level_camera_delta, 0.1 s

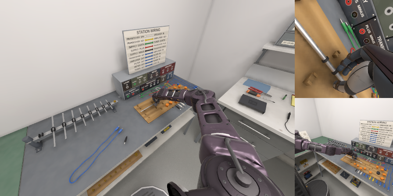R 80 580 593, 26 95 20, -62 0 79, 19, tips 13 24 105, 20 55 106, 5 55 106, -8 34 55, -18 32 50. Base. Head -28 42. Camera 1455, 0 67 74, 100 0 0

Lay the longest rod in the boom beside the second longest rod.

R500500500500500500491t500507500i500493500m500494500r500500499l500500500 B500500500 E501500
